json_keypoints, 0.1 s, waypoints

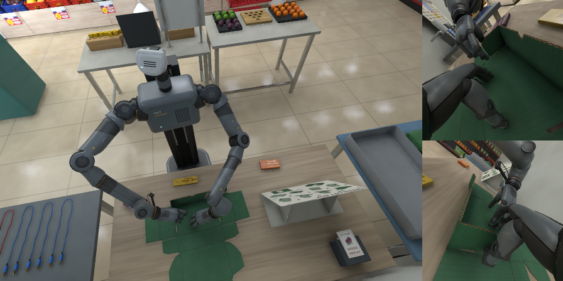R 531 -105 822, 10 24 -96, 33 91 26, 37, tips 17 10 114, 27 83 115, 6 44 75, -13 40 67. L 571 19 796, 3 -3 -100, 2 100 -3, 96, tips 17 12 121, 29 -106 123, 6 -107 124, -18 -107 121. Base. Camera 846 36 1975, -54 12 -83, 26 96 -4
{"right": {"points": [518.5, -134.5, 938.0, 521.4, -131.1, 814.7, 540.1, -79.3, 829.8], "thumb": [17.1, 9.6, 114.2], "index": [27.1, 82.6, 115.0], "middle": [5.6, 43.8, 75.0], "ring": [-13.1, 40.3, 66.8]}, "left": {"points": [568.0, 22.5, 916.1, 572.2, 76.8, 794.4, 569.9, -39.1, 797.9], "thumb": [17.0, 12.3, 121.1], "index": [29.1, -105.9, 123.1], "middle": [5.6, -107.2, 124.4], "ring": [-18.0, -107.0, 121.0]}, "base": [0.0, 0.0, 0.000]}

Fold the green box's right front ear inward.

{"right": {"points": [511.3, -115.3, 944.4, 513.2, -105.0, 821.5, 521.1, -51.6, 839.2], "thumb": [17.1, 9.7, 113.4], "index": [27.1, 81.6, 115.0], "middle": [5.6, 43.8, 75.1], "ring": [-13.1, 40.0, 67.1]}, "left": {"points": [567.9, 23.5, 893.3, 569.0, 77.0, 773.4, 567.1, -29.6, 773.2], "thumb": [17.4, 7.4, 122.1], "index": [29.2, -105.9, 123.1], "middle": [5.6, -95.2, 128.4]}, "base": [0.0, 0.0, 0.001]}
